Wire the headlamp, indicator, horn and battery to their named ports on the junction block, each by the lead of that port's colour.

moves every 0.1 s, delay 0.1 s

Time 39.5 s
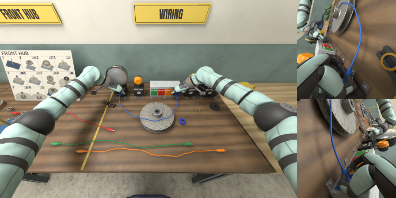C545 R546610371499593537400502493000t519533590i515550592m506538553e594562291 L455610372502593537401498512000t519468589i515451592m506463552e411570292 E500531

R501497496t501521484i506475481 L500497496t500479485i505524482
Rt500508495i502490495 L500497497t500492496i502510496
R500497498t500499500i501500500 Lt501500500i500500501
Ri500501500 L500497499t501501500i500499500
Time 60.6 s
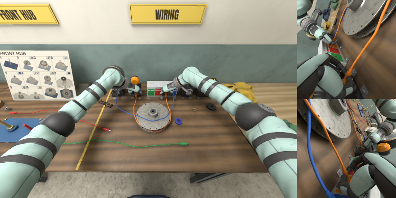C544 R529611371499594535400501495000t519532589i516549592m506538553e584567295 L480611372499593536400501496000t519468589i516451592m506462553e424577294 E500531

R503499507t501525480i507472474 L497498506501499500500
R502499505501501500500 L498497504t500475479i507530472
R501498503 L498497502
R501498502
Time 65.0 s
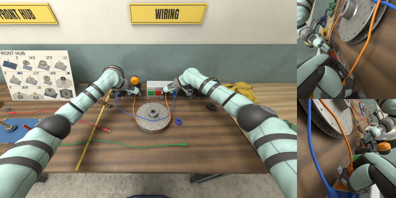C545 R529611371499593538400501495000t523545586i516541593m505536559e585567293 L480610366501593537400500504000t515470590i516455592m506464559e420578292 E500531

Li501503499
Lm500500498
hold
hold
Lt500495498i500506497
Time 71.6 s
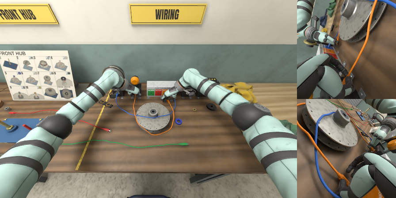C544 R532616360500600505400500494010t515524591i514556591m505537563e582567295 L480611368501593537400500504000t516468590i516456592m506463553e421578292 E500531

R505501498507495501500
R503502498507495502500e506502497
R502502498506496502500
R501501499t501498500
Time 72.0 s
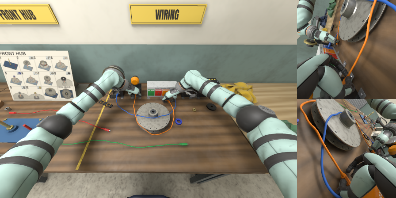C544 R533617361498599515401500487010t515524590i514556591m505537563e586568293 L480611368501593537400500504000t516468590i516456592m506463553e421578293 E500531

hold
hold
hold
R501499499t500499500i500499500
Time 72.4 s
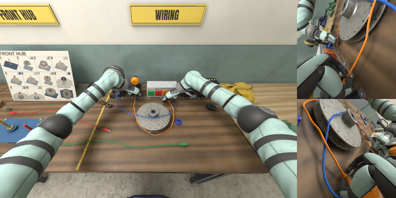C544 R533617361498599516401500487010t515524590i514556591m505537563e586568293 L480611368502593537400500504000t516468590i516456592m506463553e421578293 E500531

R502499499t500503500i500496500
hold
R501499499t500503501i500495501
Ri500495500
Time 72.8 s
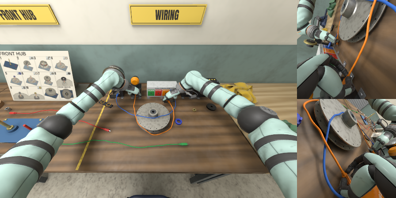C544 R533617361498599516401500487004t514528590i515552592m505537563e586568293 L480611368501593537400500504000t516468590i516456592m506463553e421578293 E500531

Rt500501500i500495500
Rt500501500i501495500
R500499499500499500500t500500499i500497499m500500499
Rt501503498i501495497m500500498
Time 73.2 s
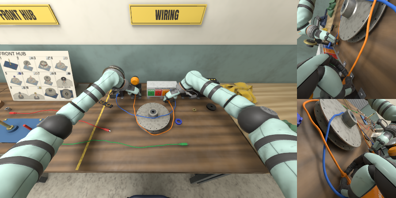C544 R533617360498599516401500487003t514528591i515549593m505537563e586568293 L480611368501593537400500504000t516468590i516456592m506463553e421578293 E500531

Rt501506497i502492496m500500497
hold
R499499499t501507497i502492496m500500497
R497498499501502500500t501512494i501488492
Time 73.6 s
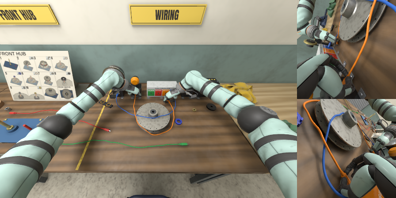C544 R533617360498599516401500487002t515528590i517548592m505537559e586568293 L480611368501593537400500504000t516468590i516456592m506463553e421578292 E500531

R494496499503504500500t501514493i501486491m500500497
R492493500506506501500
R491490500507508501500m500500497
R493489501507509500500t503511495i501488492
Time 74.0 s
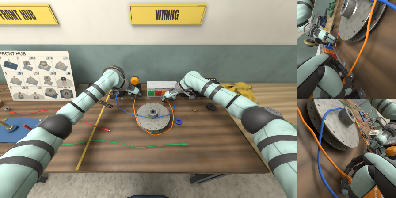C544 R530615361499597523400500496001t513529589i517547592m505537556e590567292 L480611368501593537400500504000t516468590i516456592m506463553e421578292 E500531

R495488503508508500500t502507497i500491495m500500498
R497490505508508501500t502506498i500493496m500500498
R499493507506507501500
R499496507504505500500m500501498
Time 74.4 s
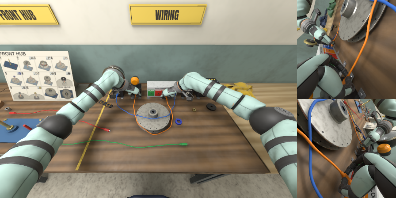C544 R529611364502594533400499508001t514528590i515547592m505537554e593566290 L480611368501593537400500504000t516468590i516456592m506463553e421578292 E500531

R500497506503503500500
R500498503
hold
hold
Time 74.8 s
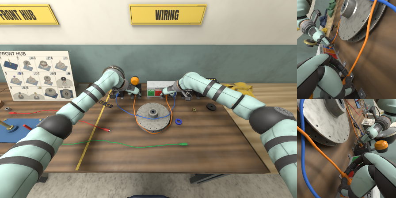C544 R529611366503593536401499510002t514528590i515547592m505538552e593566291 L480611368501593537400500504000t516468590i516456592m506463553e421578292 E500531

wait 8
Rt500507497
hold
hold
hold
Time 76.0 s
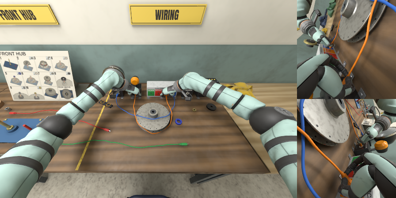C544 R529611366503593536401499510002t513528590i515547593m505538552e593566291 L480611368501593537400500504000t516468590i516456592m506463553e421578292 E500531

R499499500495500500500
R499499501491501500500
R499498501491501500500
R500498500493500500500
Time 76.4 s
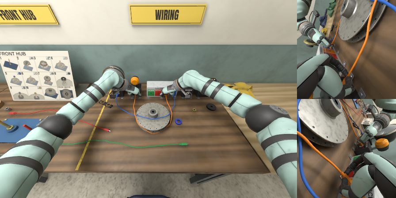C544 R529611366503597525401500511002t513528590i515547593m505538552e589565293 L480611368501593537400500504000t516468590i516456592m506463553e421578292 E500531

R499498500496500500500
R499498501
R500499503
R500499503
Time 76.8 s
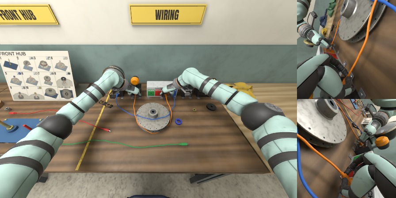C544 R529611367503597522401500511002t513528590i515547593m505538552e587565294 L480611368501593537400500504000t516468590i516456592m506463553e421578292 E500531

R500498503
R500498503
R500499502t500507497i502492495
Rt500508496i502490494
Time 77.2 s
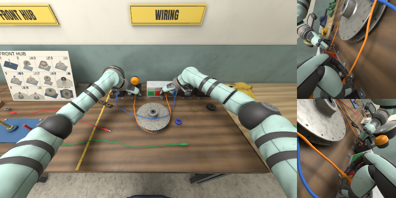C544 R529611368503597522401500511002t514528590i515547592m505538552e585565294 L480611368501593537400500504000t516468590i516456592m506463553e421578293 E500531

Rt500510495i502489493
Rt500511495i502488493 L499498500
Rt500513494i502487492
Rt501514493
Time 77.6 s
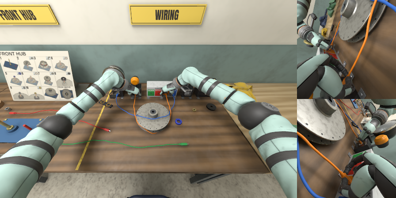C544 R529611368503597523401500511001t512528590i517546592m505538552e585565294 L480611368501593537400500504000t516468590i516456592m506463553e421578292 E500531

Ri502487491
Rt502515492i502486490
R500499501502500500500t505524484i505478481m500500501
R501499503503500500500t507529477i507474474
R501498504504500500500
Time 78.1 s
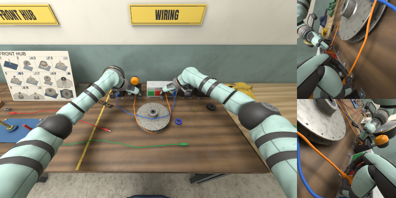C544 R529611369503597524401500511001t512529590i516547592m505538553e586565294 L480611368501593537400500504000t516468590i516456592m506463553e421578293 E500531

R501498504505500500500t507529476i507474472
R500497504504500500500t507529477m500500499
hold
hold
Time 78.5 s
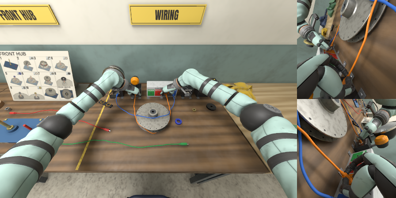C544 R529611370503596529401500511000t512530589i516547592m505538553e587566294 L480611368501593537400500504000t516468590i516456592m506463553e421578293 E500531

hold
hold
R499497500503500500500
R498497498506500500500
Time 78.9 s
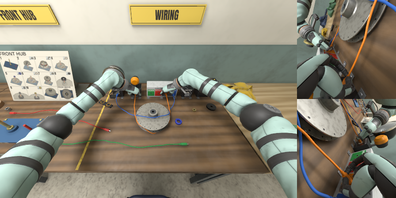C544 R529611370503595531401500511000t512530589i516547592m505538552e588566293 L480611368501593537400500504000t516468590i516456592m506463553e421578293 E500531

R497497498507500500500
R497497499507500500500
R497497501506500500500
R498496503505500500500
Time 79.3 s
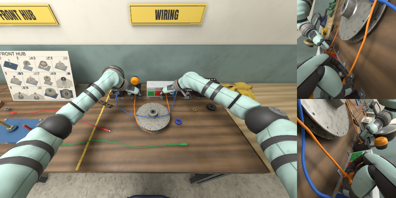C544 R529611370504591540401499511000t512530590i516547592m505538552e591567291 L480611368501593537400500504000t516468590i516456592m506463553e421578292 E500531

R499496505
R499496506
R499496506
hold
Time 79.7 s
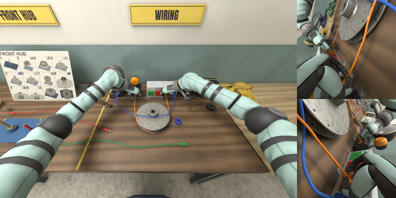C544 R529611371503591542401499511000t513530589i516547592m505538552e590567292 L480611368501593537400500504000t516468590i516456592m506463553e421578293 E500531

R500497503 Lt501486492i503515490m500499499
R500497501 Lt501489494i503512492
Lt501488493i503513491
Lt501486492i503515490
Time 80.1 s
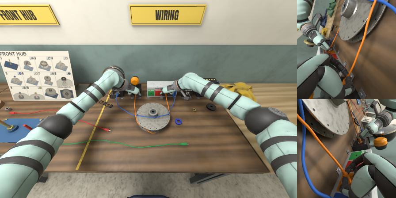C544 R529611371503591542401499511000t513530589i516547592m505538552e591567292 L480611368501593537400500504000t516468590i516456592m506462552e421578293 E500531

Lt502484490i504516488
Lt502482489i504518486
R499497501
R499497499e500497501 L499499498
R499497497t505523484i505477481 L499498496t502483489i504517487
Rt502509496i502491495 L499498497t501488493i502511491m500501503
R500496498t501499500i500501500 L499498498t500500498i500498497m500502506
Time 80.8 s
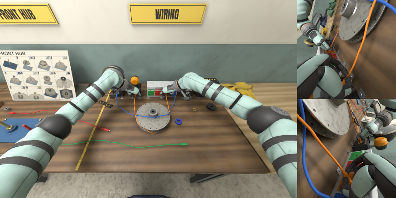C545 R529611370504591542401499512000t512530589i516547592m505538552e592566290 L480611367501593537400500504000t515468590i516456592m506462552e420578291 E500531

Rt500499500 Lt499508502i498489500m500503507
R500498498t500498499i498502499 L499498498t499510502i498488500m499501507
R500497499t500498499i499501499 L499496498t499510503i498489501m499500505
R501495499t500495500i499506499m500500502 L499494499t500504500i499495500
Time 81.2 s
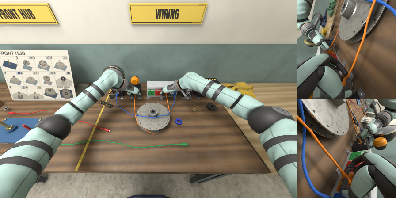C545 R529610370503591542401499511004t513527589i516550592m505538552e592566291 L480610367501593537400500504010t514477591i514444591m505464561e420578292 E500531

R500490497t501493501i499509499m500499505 L500490497i500499500
R500484494t501496501i498507499 L500485494500499500500i500501500
R501476488500501500500i499503500m500500505 L498477489500498500500
R503469483500503500500m500500505 L495469484500497500500
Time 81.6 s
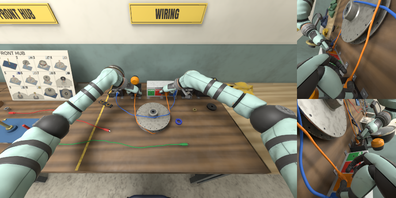C545 R529606368504591542401498512013t514522590i515558591m505537557e595562290 L480606365501593537400500503012t514478591i514443592m505464562e417576291 E500531

R505465476500505500500i500499500 L492465478500494499500
R508465469500508501500m500499503 L489465472500491500500
R511469465499511501500 L484469468500488500500
R514473464499513500500m500500501 L481473468499486500500
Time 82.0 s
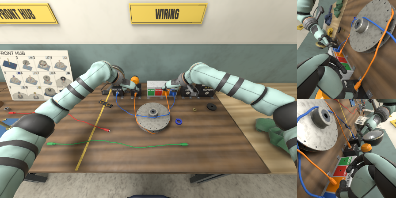C545 R533591357507591542402498522012t514522590i514557592m505537561e606552283 L475591355497593538400500492012t514478591i514443592m505464562e404570287 E500531

R516478468499514500500 L478478472499485500500
R518481474499515500500 L476482477500484500500
R519484480499515500500 L474484482500483500500
R518486484499515501500 L474486485499483500500
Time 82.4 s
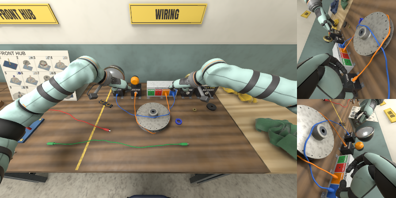C545 R540582345516591539410498543012t514522590i514557592m505537562e615544275 L465583344488592536405500468012t514478591i514443592m505464562e392564280 E500531

R518488486499515501500 L474487487499484500500
R518489488499514500500 L475488489500484500500
R515491491499512500500 L480491492500487500500
R511493493499509500500 L486494494499491500500
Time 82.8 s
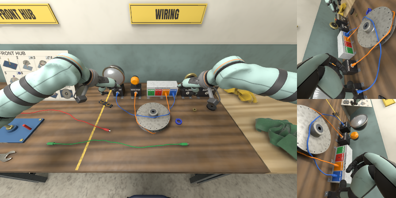C544 R549577339523592533422497563012t514522590i514557592m505537562e619539270 L453578339479593532417500444012t514478591i514443592m505464562e384557274 E500531

L493496497499495500500
R501498499
hold
hold
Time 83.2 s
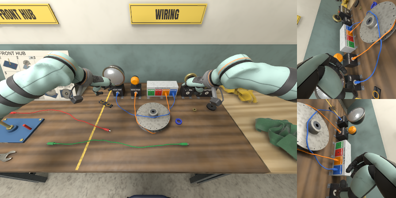C545 R551577338525592531425498566012t514522590i514557592m505537562e619538269 L451577338478593530419500441012t514478591i514443592m505464562e383556273 E500531

hold
B494506500
B483515500
B473524499
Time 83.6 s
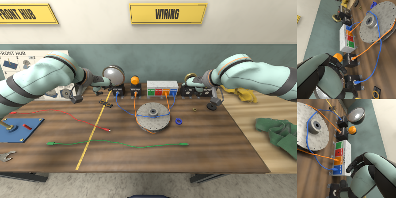C545 R550578337524592531425498566012t514522590i514557592m505537562e617538266 L450577337477593529419499441012t514478591i514443592m505464562e381556270 E500531

B465532499
R496495495 B460537500
B458538500
B461535500
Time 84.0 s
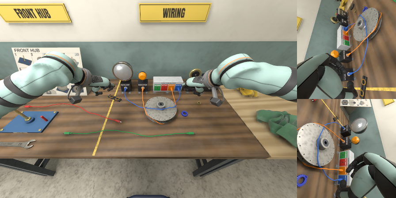C544 R551576338525592532425498566012t514522590i514557592m505537562e620538269 L451577338478593530419500441012t514478591i514443592m505464562e384556273 E500531

B467529500
B476522500
B487512500
hold
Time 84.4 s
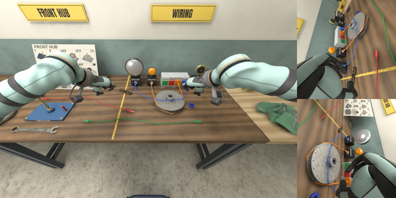C544 R551576339525591532425498566012t514522590i514557592m505537562e620539270 L451577339478593530419500441012t514478591i514443592m505464562e385557274 E500531

hold
hold
L499497497501500500500
hold
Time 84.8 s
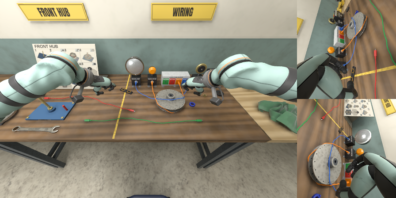C545 R550577338524592531425498566012t514522590i514557592m505537562e619538268 L451577338478593530419500441012t514478591i514443592m505464562e383556272 E500531

hold
hold
hold
hold
